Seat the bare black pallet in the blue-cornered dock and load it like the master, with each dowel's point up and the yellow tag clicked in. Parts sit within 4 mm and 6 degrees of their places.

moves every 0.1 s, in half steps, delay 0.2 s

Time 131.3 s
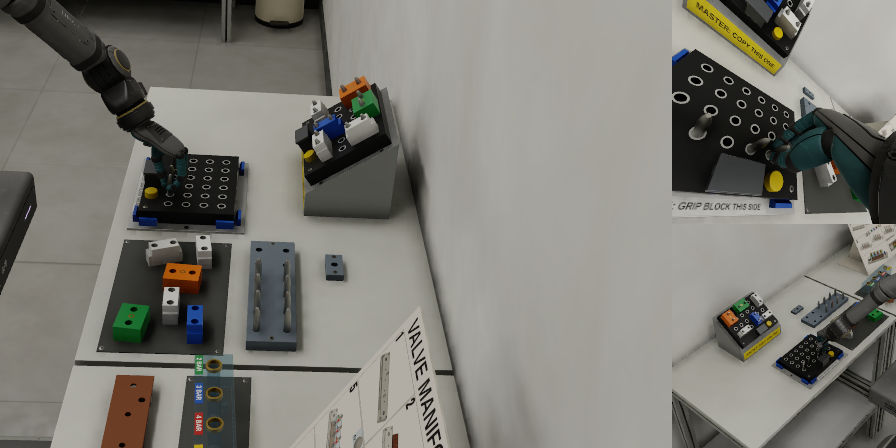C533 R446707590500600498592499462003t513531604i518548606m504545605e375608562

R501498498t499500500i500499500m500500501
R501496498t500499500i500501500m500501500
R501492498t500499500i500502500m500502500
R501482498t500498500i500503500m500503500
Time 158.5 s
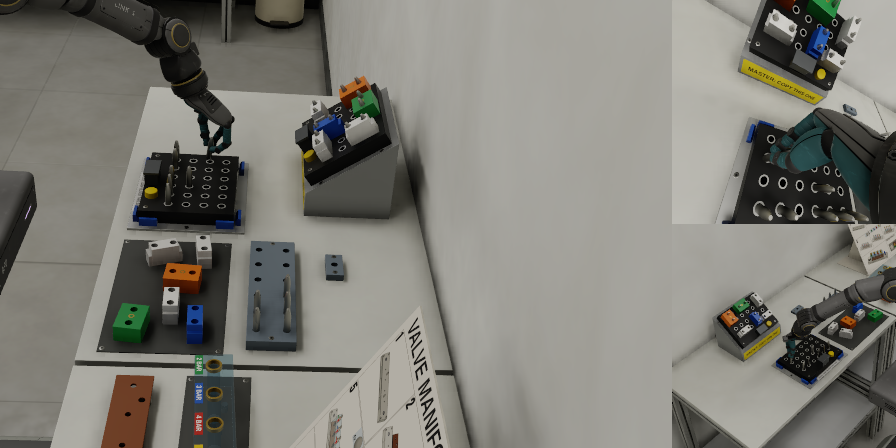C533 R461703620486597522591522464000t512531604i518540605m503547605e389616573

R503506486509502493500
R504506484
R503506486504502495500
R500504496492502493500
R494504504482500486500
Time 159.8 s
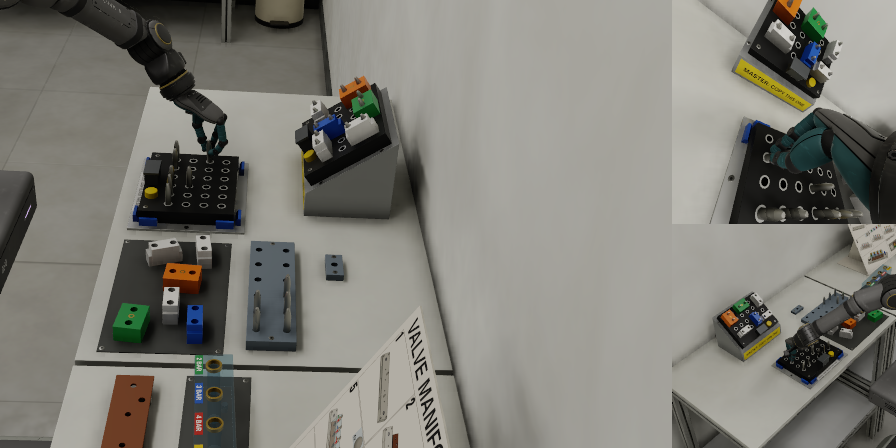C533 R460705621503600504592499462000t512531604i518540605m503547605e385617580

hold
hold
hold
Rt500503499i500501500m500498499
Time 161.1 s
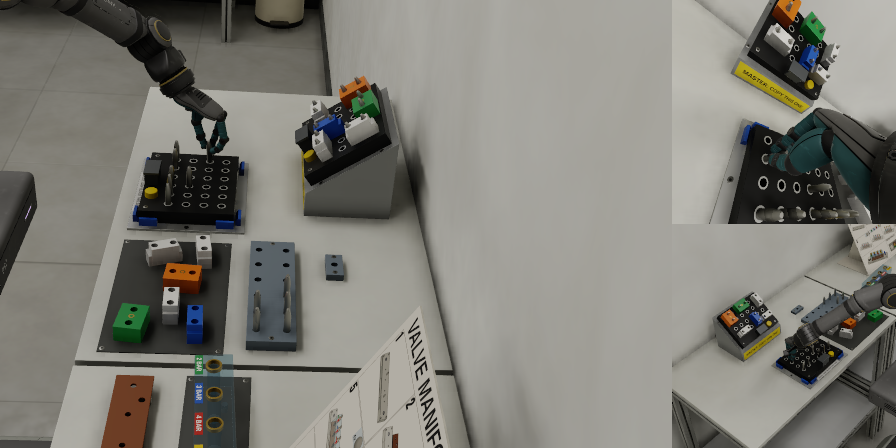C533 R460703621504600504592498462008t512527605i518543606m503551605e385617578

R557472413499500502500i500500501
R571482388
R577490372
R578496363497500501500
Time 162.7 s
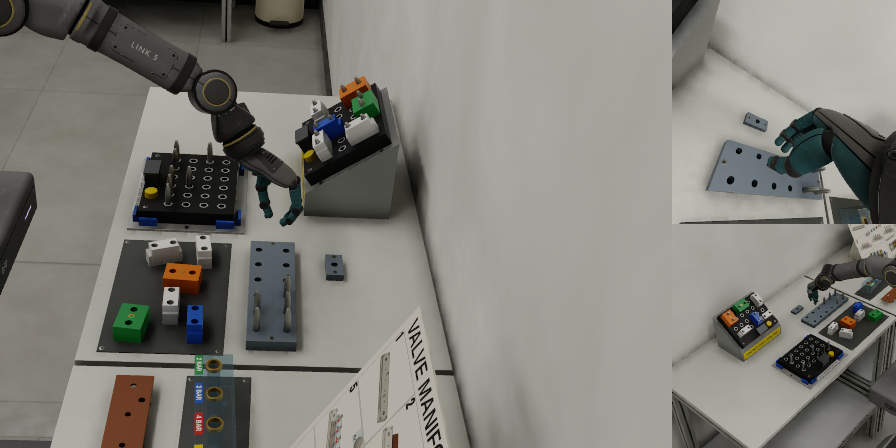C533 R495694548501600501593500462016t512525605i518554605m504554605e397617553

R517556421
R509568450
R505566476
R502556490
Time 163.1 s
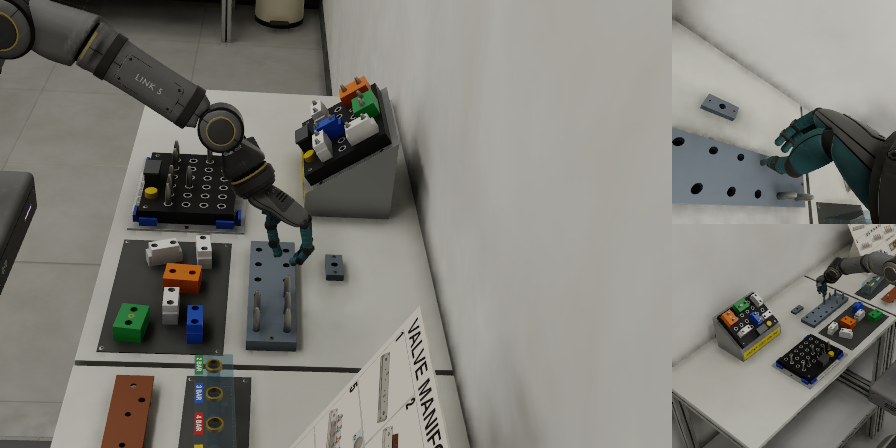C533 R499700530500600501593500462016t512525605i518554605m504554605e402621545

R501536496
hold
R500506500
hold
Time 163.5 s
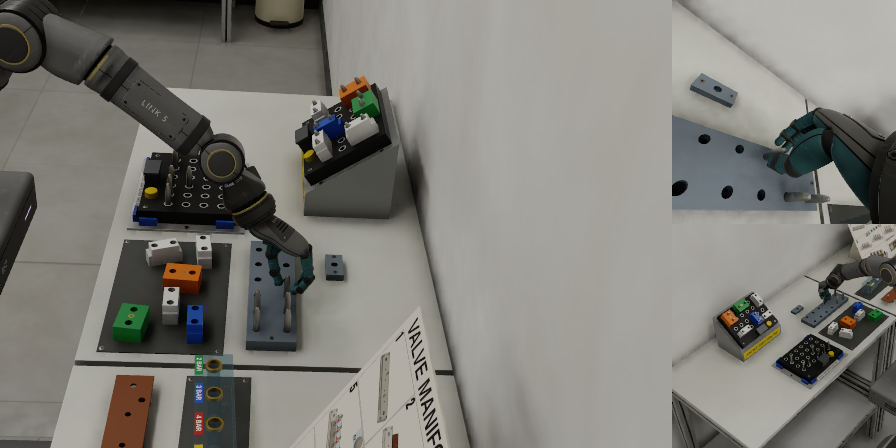C533 R500709527500600500593500462016t512525605i518554605m504554605e406625544

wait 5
R498500499
hold
hold
hold
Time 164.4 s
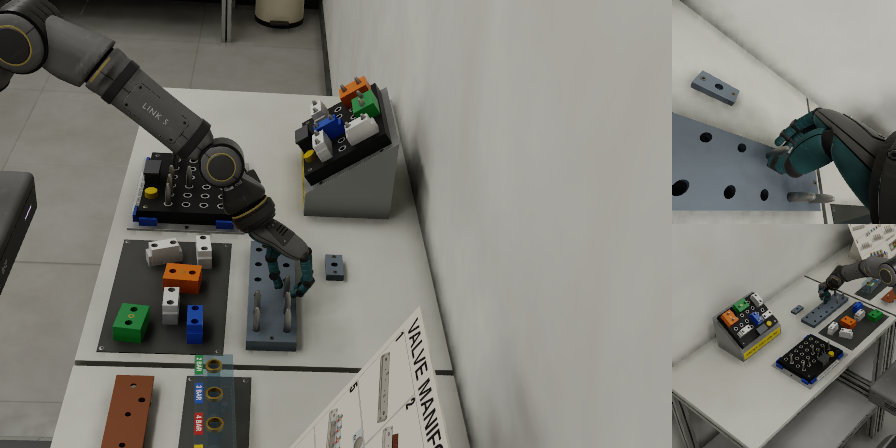C533 R500710527500600500593500462016t512525605i518554605m504554605e406625545

Rt500503500i500498500m500498500
Rt500505500i500496500m500495500
Ri500496500
Rt500505500i500495500m500495500
Rt500505500i500495500m500495500
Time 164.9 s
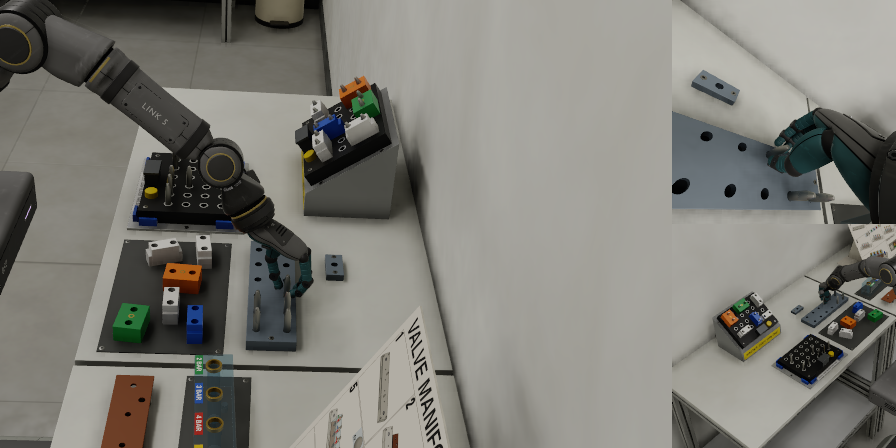C533 R499710527500600500593500462013t512527605i518552605m504552605e406625545

Rt500502500i500497500m500495500
Rt501500500i500500499m500495500
R500500500t501504499i500497499m500500499
Rt501508497i500495498m500500499
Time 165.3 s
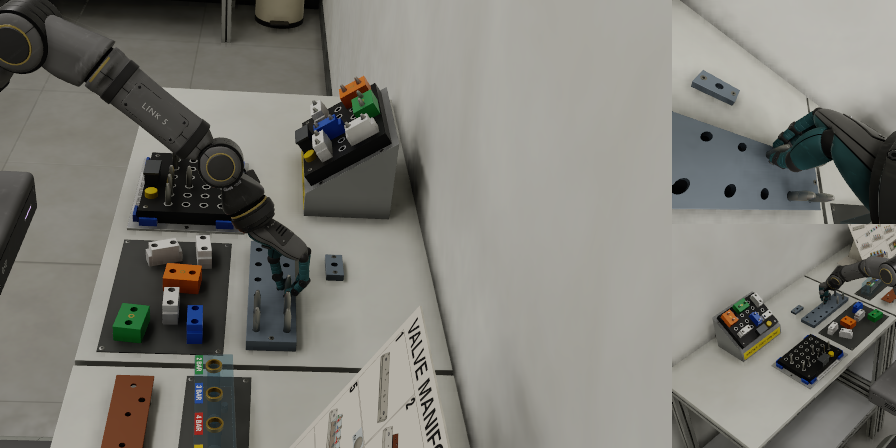C533 R499710527501600500593500462005t512530605i518549606m504546605e406625545

Rt500507498i500495499m500502499
R500496500m500501500
R500486500t501504499m500499500
R499472502
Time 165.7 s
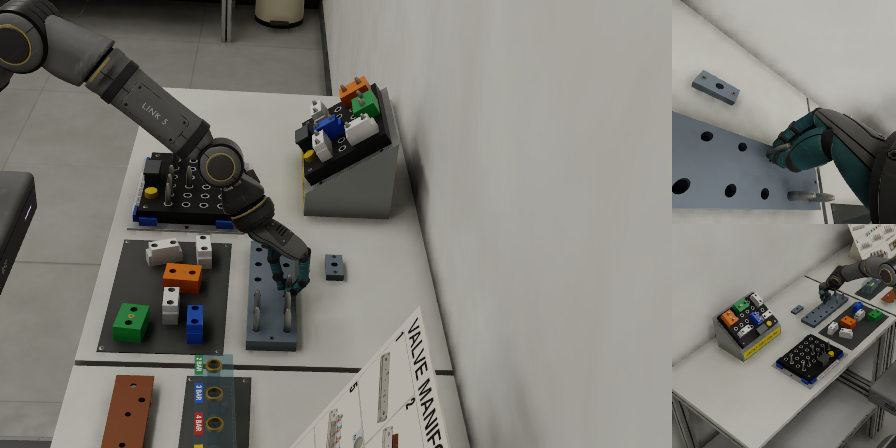C533 R499710527500600500593500462003t512532604i518549605m504545605e406625545

R494458515501500503500
R487452533503500503500
R471456566507500505500
R457464597510500506500
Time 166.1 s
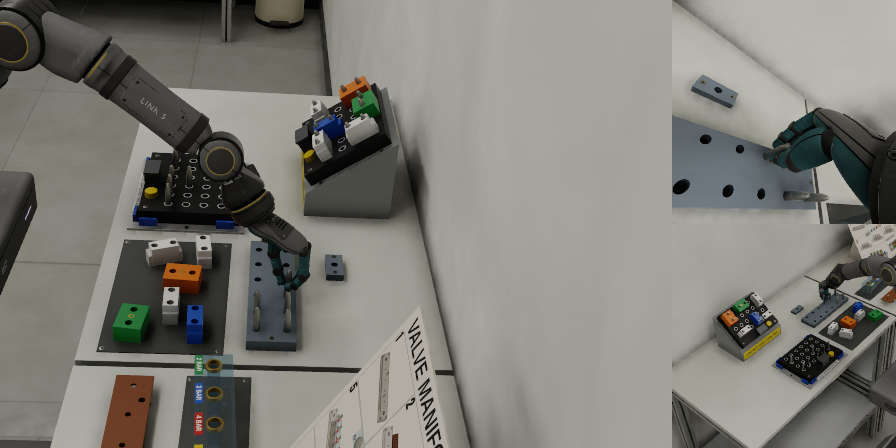C533 R499707528500600500593500462003t512531605i518549606m504545605e405623545

R444476618513500510500
R435484629513500510500t502505498
R429492629515500510500t502506498i499495498m500499499
R423496627515500510500
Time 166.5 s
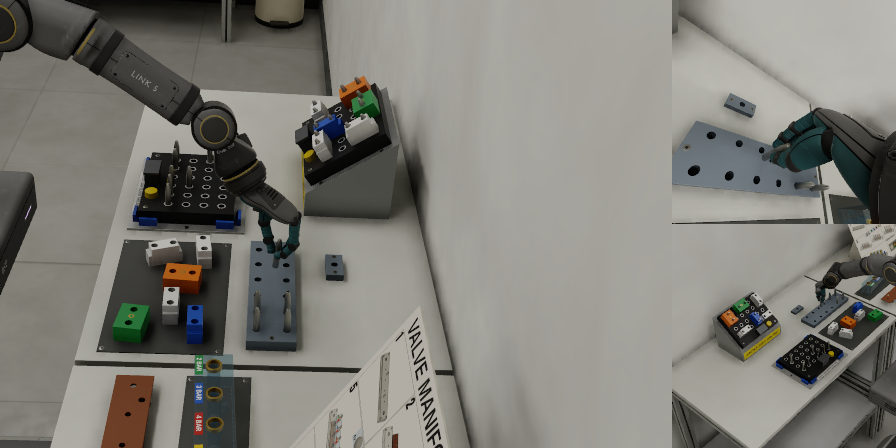C533 R493701541497600505593504462003t512531605i518549606m504545605e399618549

R418500618515500510500
R417500609513500510500
R419502599513500510500
R421502589512500509500
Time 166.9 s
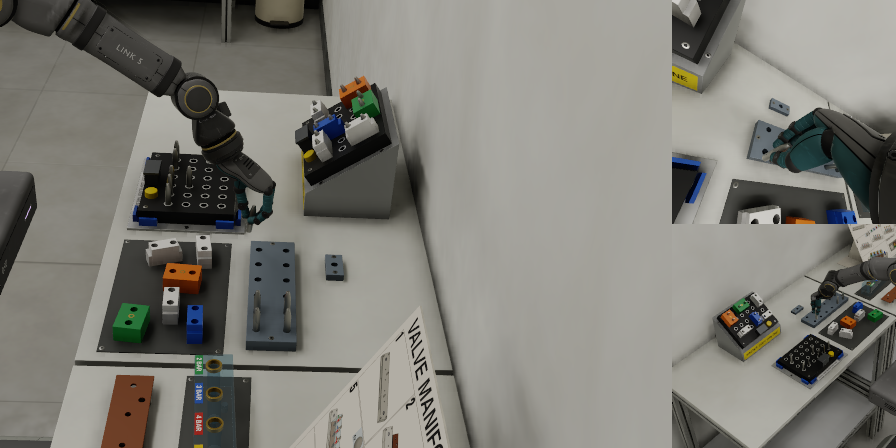C533 R482700561492599513592512463003t512532604i518549605m504544604e391613555

R428504579512500509500
R437508565
R455514547507500505500
R474518526
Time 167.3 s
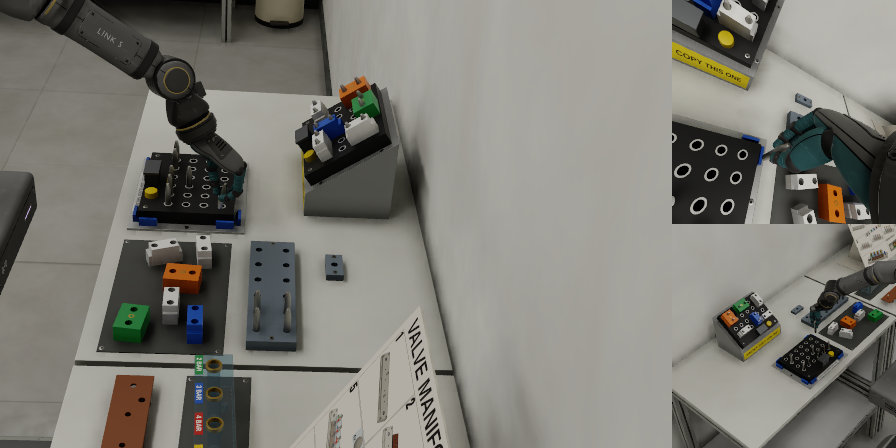C533 R469700576488597519591518464003t512532604i518549605m504544604e384610557

R488516513
R497510503
hold
hold
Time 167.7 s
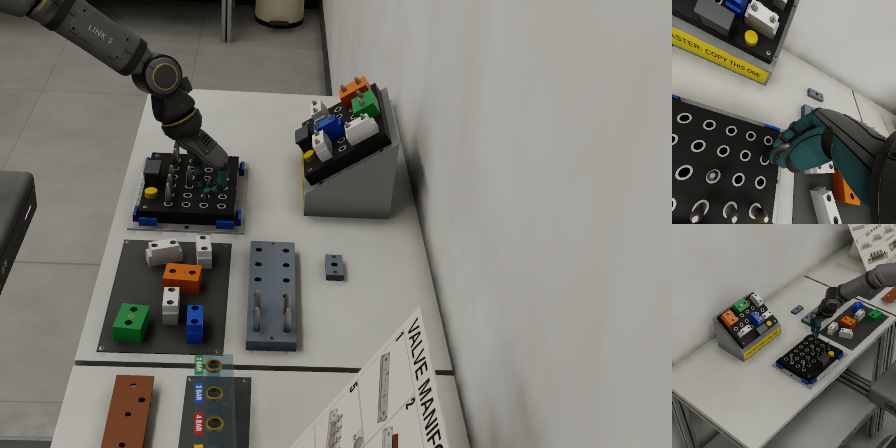C533 R463702582486597522591521464003t512532604i518549605m504544604e382609558

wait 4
R503500499
hold
hold
hold
R500502494501502498500
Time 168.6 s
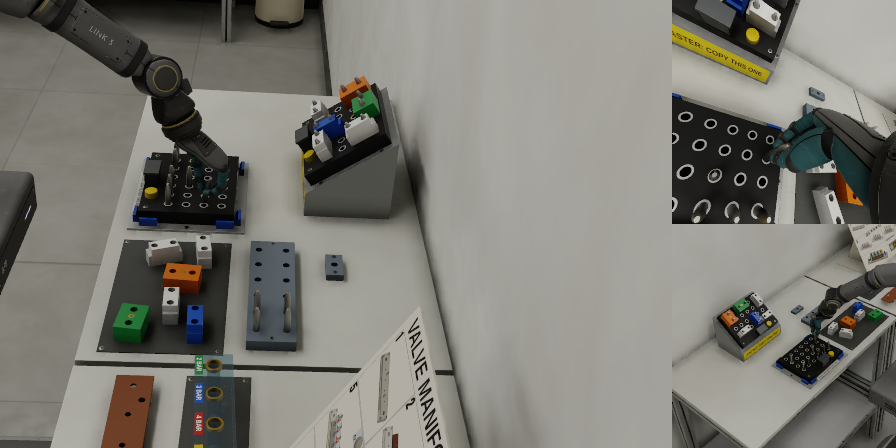C533 R463703582486597522591521464003t512532604i518549605m504544604e382610558

R499504491
R500506489
R501506492499500497500
R499504497490500494500
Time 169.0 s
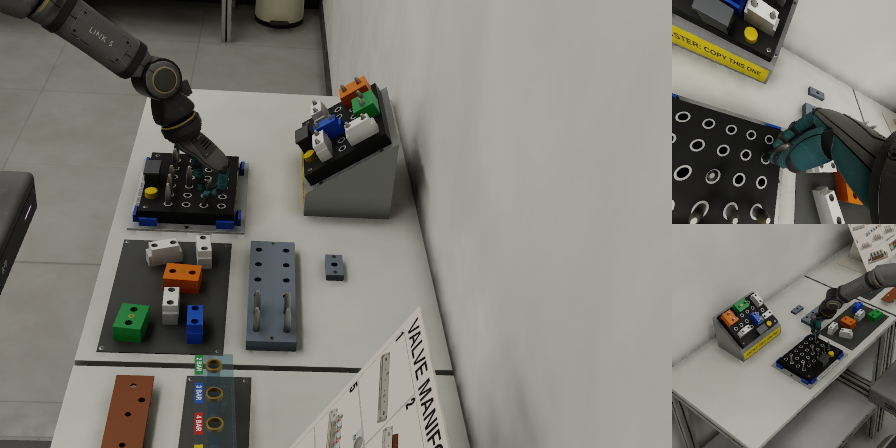C533 R463704582487597522591521464003t512532604i518549605m504544604e382610558

R494504504479500487500
R490504513469500481500
R490504515466500478500
R492504514471500480500
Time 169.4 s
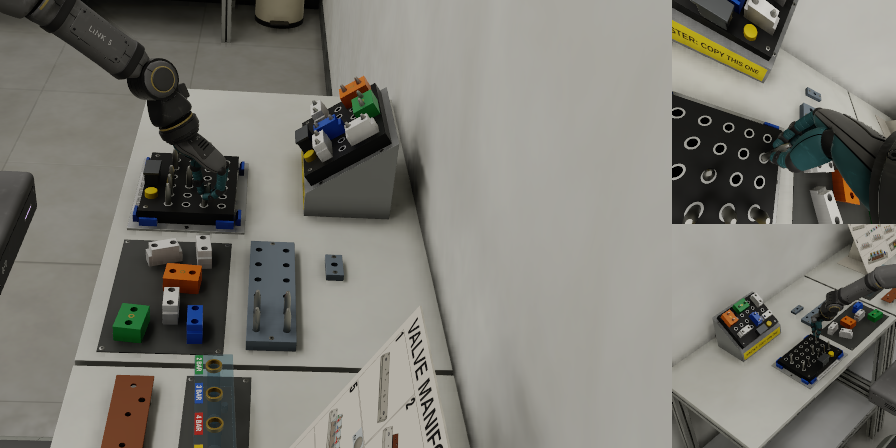C533 R463705581491598516592515463003t512532604i518549605m504544604e382610559

R496508509482500486500
R500510506
R499512502
R500510500498500499500
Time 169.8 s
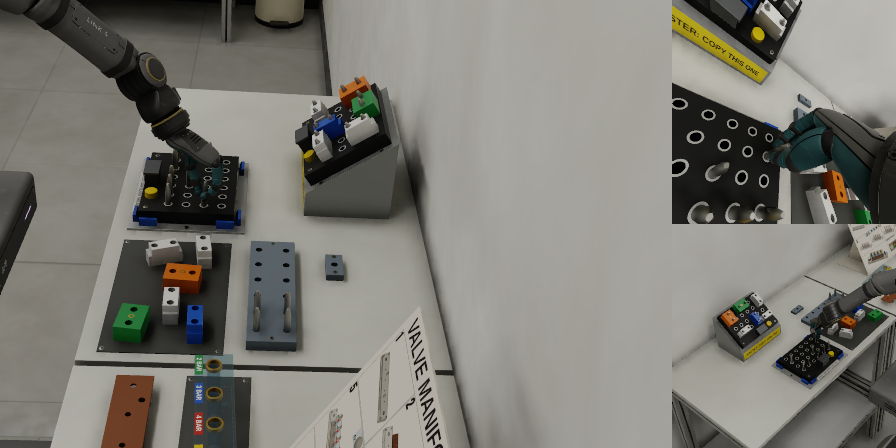C533 R462706583501600502592500462003t512532604i518549605m504544604e380610563

hold
hold
R501502498t500505499
hold
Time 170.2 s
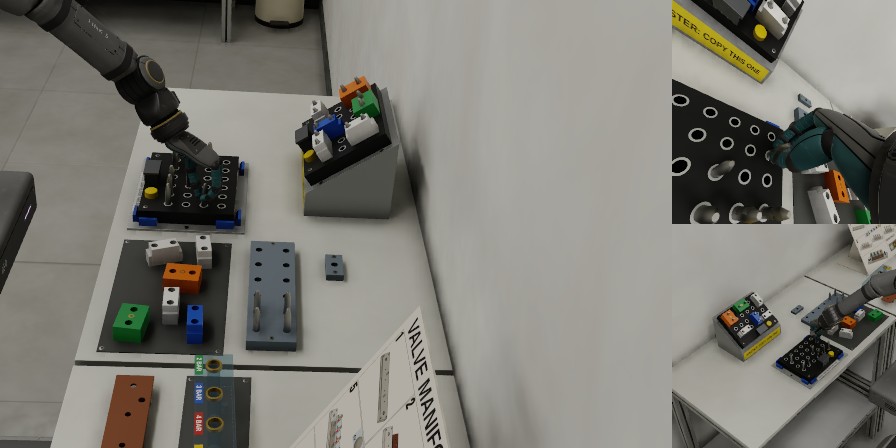C533 R462707583501600500592499461003t512532604i518548605m504544604e381610565

hold
Rt501503499i500497499
R501498498t501500500i500501500
R501496498t501499500m500501500
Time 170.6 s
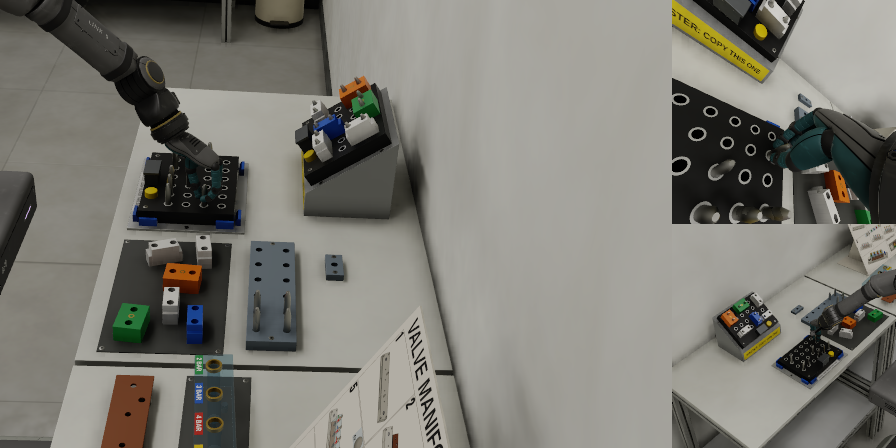C533 R462707583501600500592499462003t512531605i518548605m504544604e381610565

R501492498t500498500i500502500m500502500
R503484499t500498500i500502500m500503500
R503470499t500497500i500503500m500504500
R503444497t500496500i500503500m500506501
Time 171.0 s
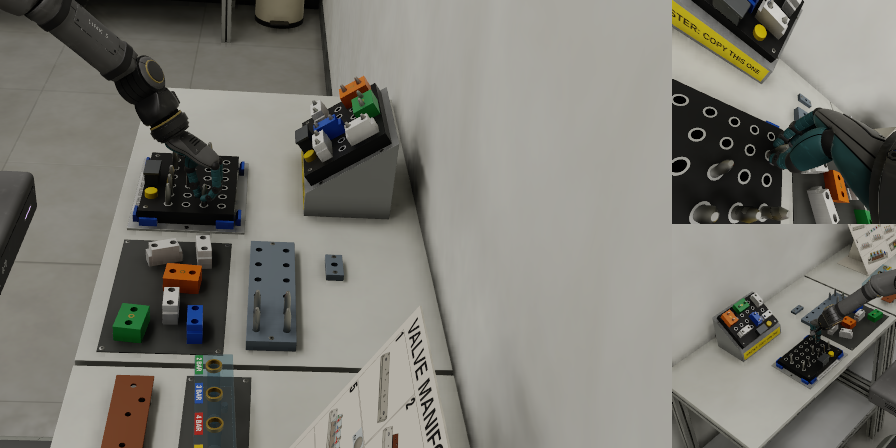C533 R462707583501600500592499461006t512529605i518550605m504546604e381610565

R507422492m500506501
R520416476t501498500
R539426457
R560450431m500501500
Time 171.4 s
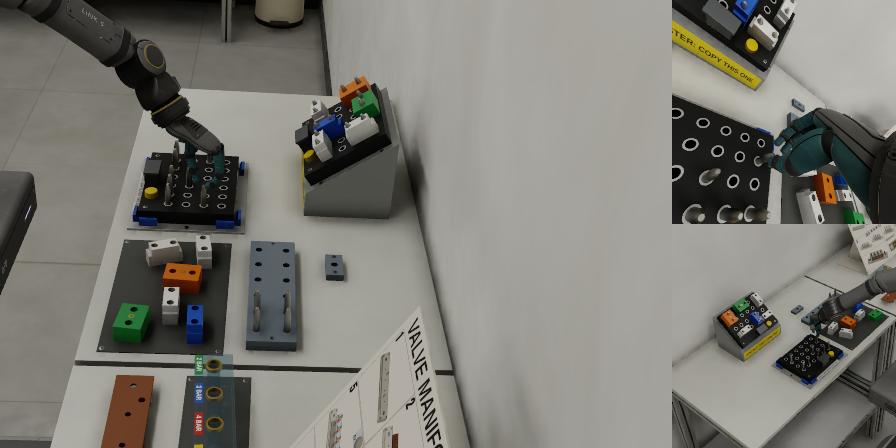C533 R462698583502600500592499461015t512526605i518553605m504552605e378609562

R576472408
R583488391
R583496380
R575498373500500500500
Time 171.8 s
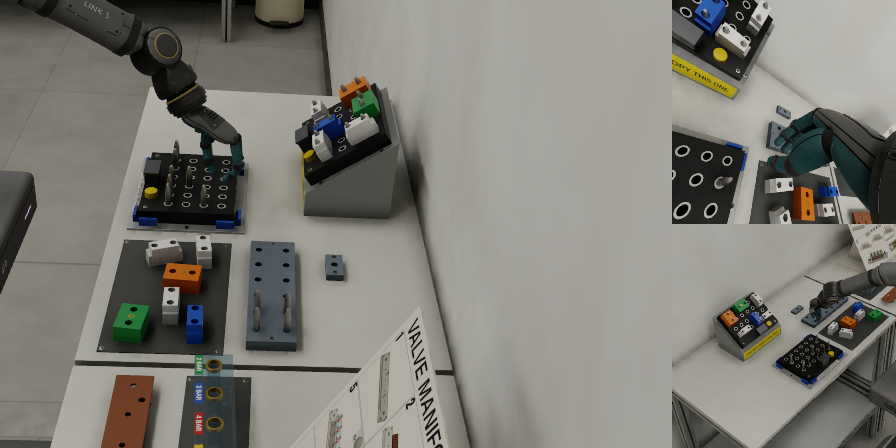C533 R471690572501600500592499462016t513525605i518553605m504553605e378608559

R566500367
R553500362
R543500360
R529500357
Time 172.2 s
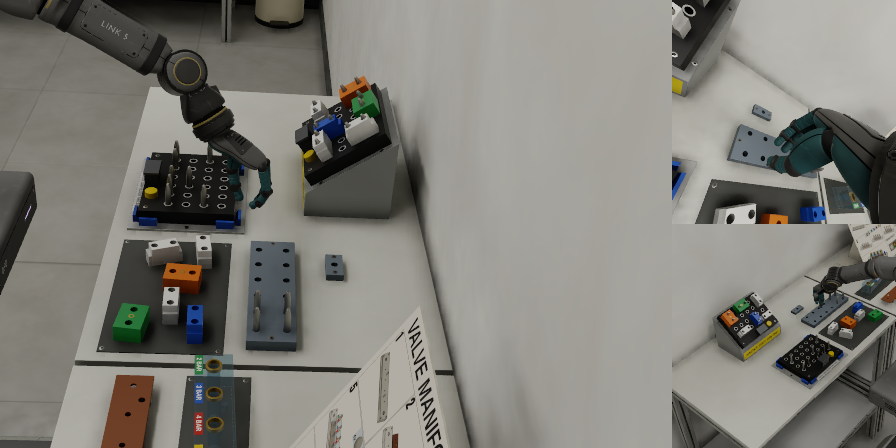C533 R483690553500600501592500462016t513525605i518553605m504553605e385611556

R521500357498500499500
R512512369
R507528386
R504552415500500500500
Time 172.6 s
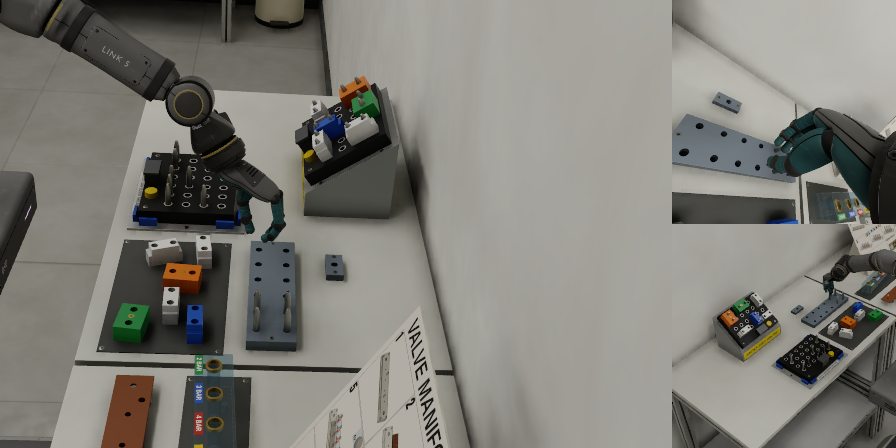C533 R488690531500600500592500462016t513525605i518553605m504553605e391613550

R503570443
R502578468
R500578485
R500566496
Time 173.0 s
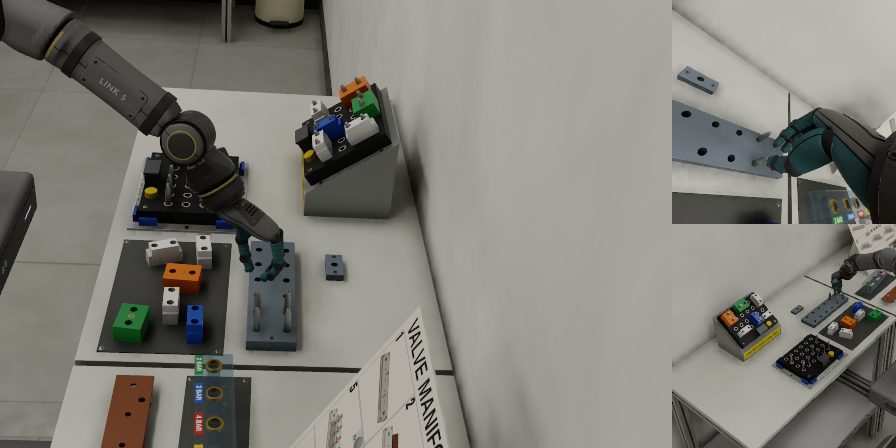C533 R489698518500600500592500462016t513525605i518553605m504553605e395616543

R500552500
R500534500
hold
hold
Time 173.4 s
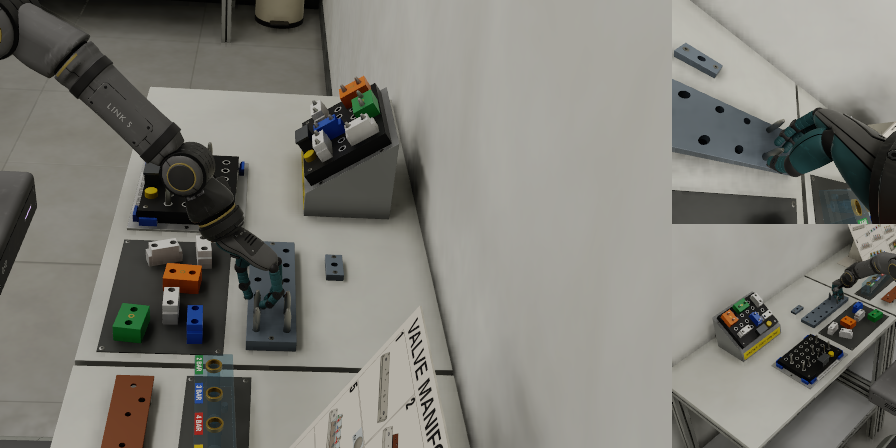C533 R489708517500600500592500462016t513525605i518553605m504553605e400619542

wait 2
Rt500504500i500497500m500498500
Rt500506500i500495500m500495500
Rt500506500i500495500
Rt500506500i500494500m500495500
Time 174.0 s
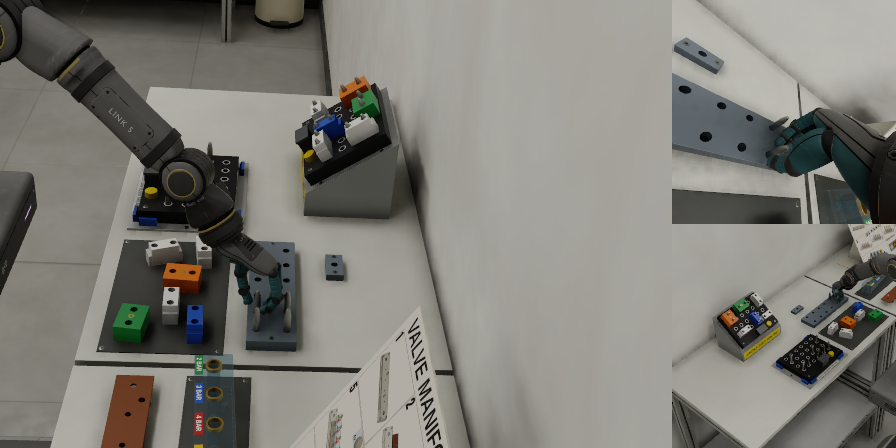C533 R489710517500600500592500462015t513526605i518553605m504553605e400620542

Rt500501500i500497500m500495500
Ri500499499m500495500
Rm500495500
Rt500507499i499495499m500500499
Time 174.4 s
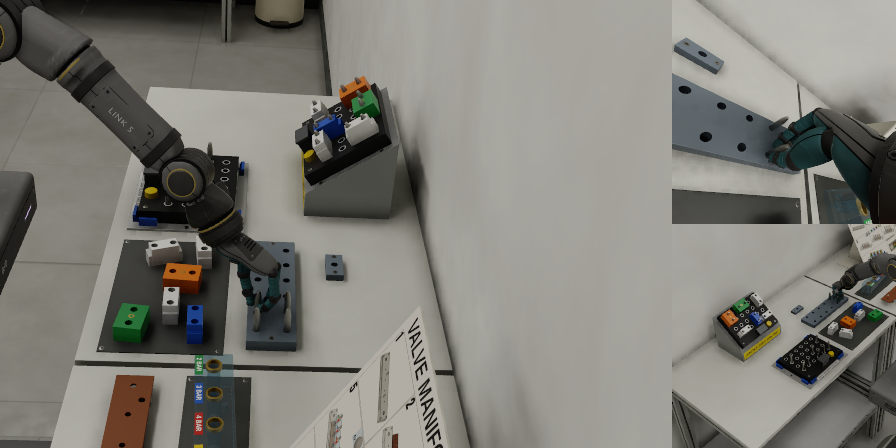C533 R489710517500600500592500462005t513530605i518549606m504547605e400620542

R500498500t501510497i499493499m500501499
R500486500t501508498i499494499
R499472502t501506498
R494452515m500499500
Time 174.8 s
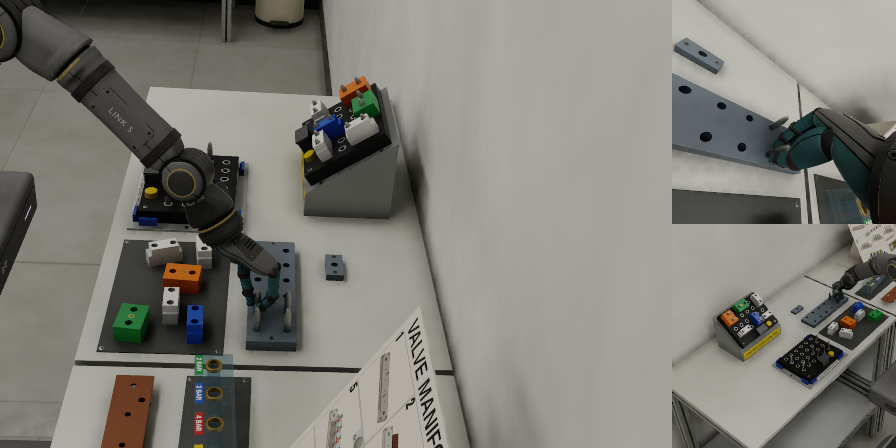C533 R489710517500600500592500462003t512531605i518548606m504545605e400620542

R485438533502500501500i500494498e461470510
R469440567505500504500
R457452597507500505500
R448470624509500506500
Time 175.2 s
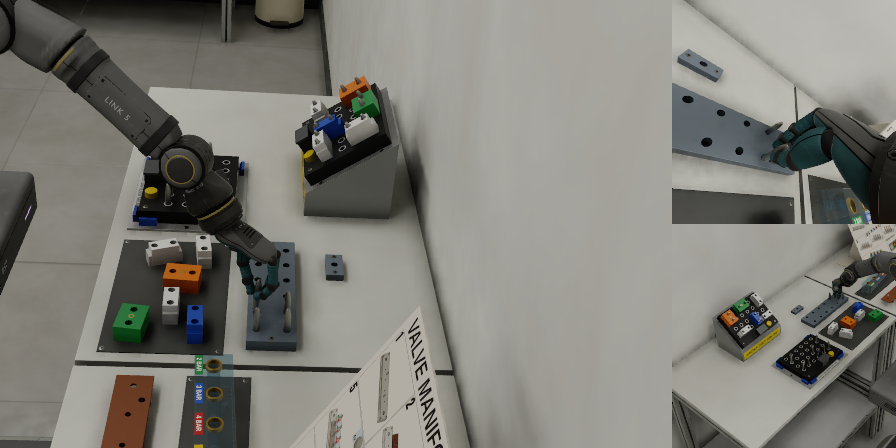C533 R488704519500600501592500462003t512531605i518548606m503545605e397617543

R444484635509500506500
R446492640510500506500t502507498i499494498
R449498643510500508500
R455498646510500508500
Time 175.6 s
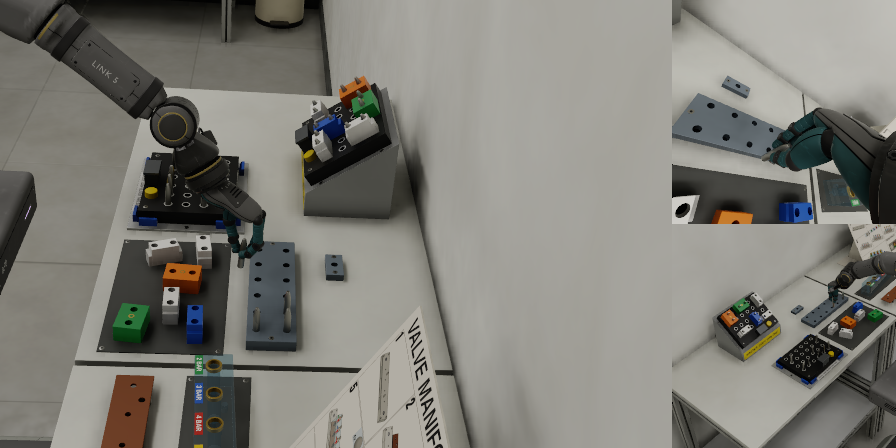C533 R481698536498600504592503462003t512531605i518548606m503545605e388612549

R460500648510500508500
R466500650510500506500
R472500650510500506500
R478500651510500506500
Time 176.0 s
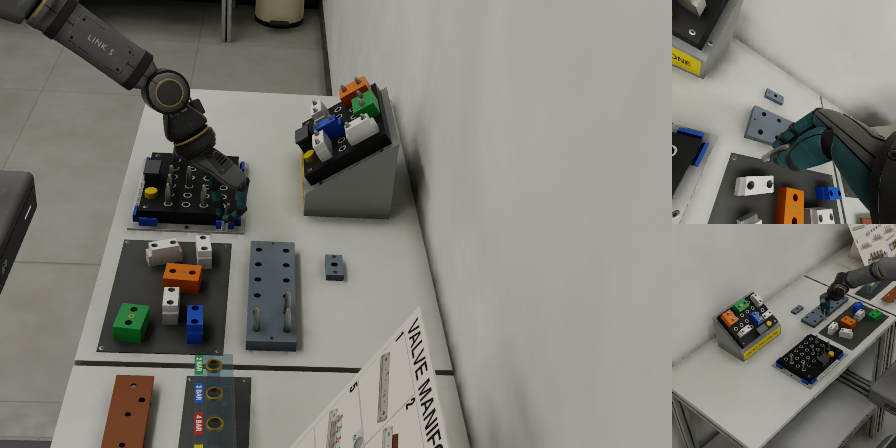C533 R473697559494599509592509462003t512531605i518548606m503545605e383609555

R485500651510498506500
R491500652510498506500
R498500650509500506500
R501502643509500506500
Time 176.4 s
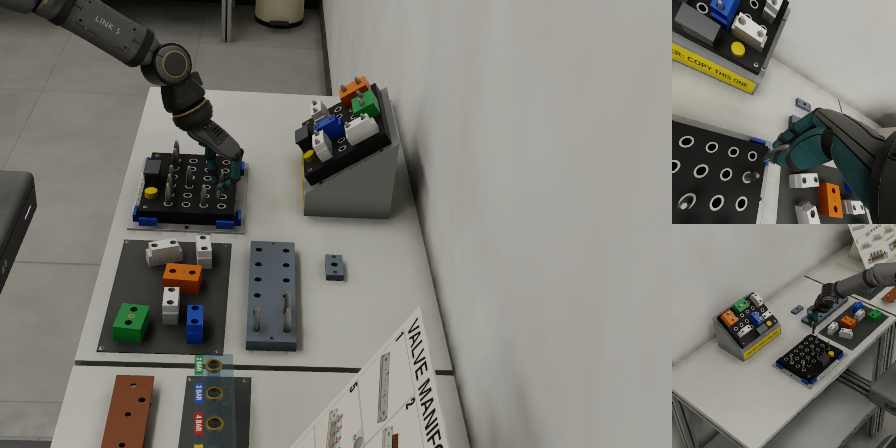C533 R469698582491599514592514462003t512531605i518548606m503545605e383610560

R504504635509500506500
R504510618509500506500
R505516601
R504524571506500502500
